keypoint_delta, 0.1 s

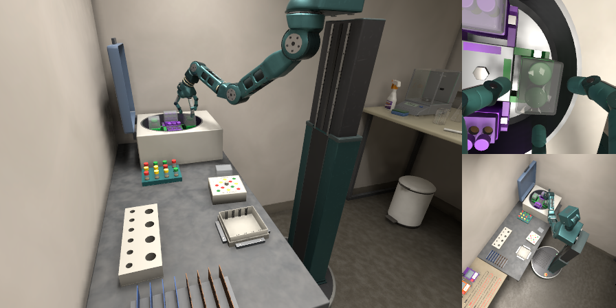R -218 373 1335, 4 98 20, 100 -3 -6, 74, tips 0 -45 152, 39 23 153, -39 22 152. Base. Camera 610, 1 42 91, 100 -3 0

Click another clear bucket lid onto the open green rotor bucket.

R502489525517503465472507468t500512500i490494500m510494500 B500500500
